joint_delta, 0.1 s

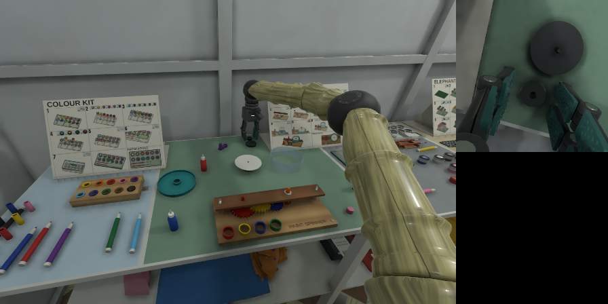R joints 109 26 54 51 -60 -81 17, 996 -322 828, -1 0 -100, 1 100 0, 48. Torso joints 436. Base. Camera 138 -20 1305, 82 -18 -54, -21 -98 0

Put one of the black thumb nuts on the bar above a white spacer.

R497501498504500507502500 B500500500
